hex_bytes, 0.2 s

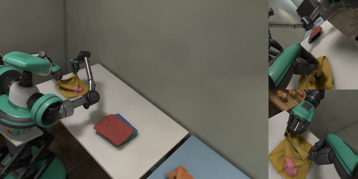R -294 1018 1405, 6 100 -5, -78 8 62, 0, tips 16 38 125, 22 53 126, 3 52 125, -13 47 122, -28 49 110. L -419 1084 1361, 36 91 -19, -72 40 56, 0, tips 15 -40 125, 22 -51 126, 5 -47 126, -13 -47 122, -28 -49 109. Base. Camera 1197, 11 61 78, 98 -18 0

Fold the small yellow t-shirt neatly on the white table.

810839853800800800FFF8008008008008008008008008008008008008008008007FF81D806800800800FFF800800800800800800800800800800800800800800800800800800
